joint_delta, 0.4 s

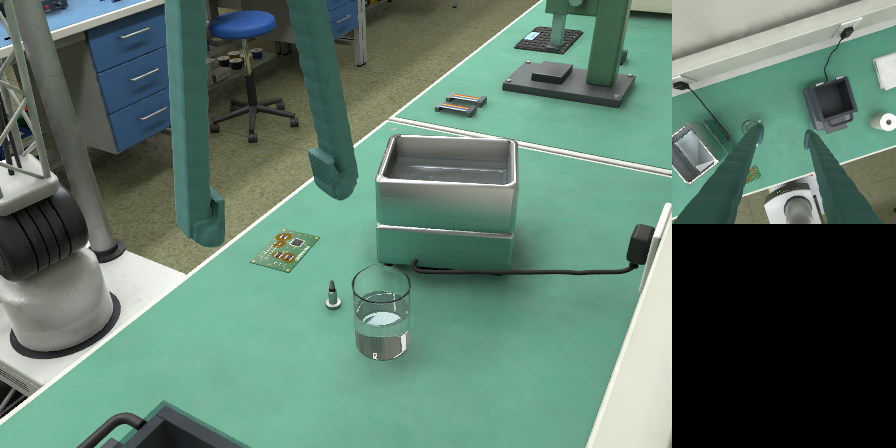R joints 8 9 85 -1 86 17, 722 -100 280, 0 -1 -100, -42 -91 1, 107. Torso joints 161. Camera 1051 -475 566, -48 69 -55, 84 54 -6

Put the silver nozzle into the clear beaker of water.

R439472600508429673442
